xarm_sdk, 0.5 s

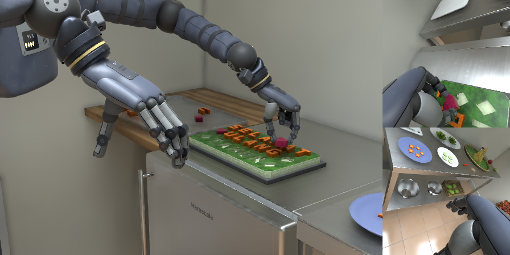R 473 -387 252, 0 0 -100, 100 0 0, 96, tips 15 -12 123, 21 106 124, 4 106 125, -13 107 122, -28 104 102. L 644 223 80, 0 -1 -100, -100 -2 0, 13, tips 15 -27 124, 15 -65 126, 7 -45 63, -10 -43 56, -22 -42 51. Base. Camera 696 -1068 510, -20 93 -30, 98 21 -2
right.set_servo_cartesian([473.4, -386.8, 251.6, 180.0, 0.0, 90.0])
right.set_gripper_position(850)
right.move_thumb(14.9, -12.0, 123.1)
right.move_index(21.1, 105.7, 124.2)
right.move_middle(3.9, 106.3, 125.3)
right.move_ring(-12.5, 106.7, 121.6)
right.move_little(-28.2, 104.4, 102.2)
left.set_servo_cartesian([643.8, 222.8, 80.4, 180.0, -0.6, -88.6])
left.set_gripper_position(112)
left.move_thumb(15.2, -27.4, 124.2)
left.move_index(14.8, -65.5, 125.7)
left.move_middle(7.0, -44.7, 62.7)
left.move_ring(-10.0, -43.2, 55.5)
left.move_little(-22.0, -41.7, 50.8)
base.move(0.0, 0.0, 0.0)

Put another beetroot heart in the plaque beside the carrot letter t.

right.set_servo_cartesian([472.9, -386.4, 251.7, 180.0, 0.0, 90.0])
left.set_servo_cartesian([659.4, 213.6, 61.8, 179.9, 0.1, -83.6])
left.set_gripper_position(0)
left.move_thumb(15.3, -37.1, 122.4)
left.move_index(16.2, -56.3, 123.7)
left.move_middle(6.9, -44.8, 62.8)
left.move_ring(-10.2, -43.5, 55.3)
left.move_little(-21.5, -41.9, 51.4)
base.move(-0.2, 0.1, 0.0)
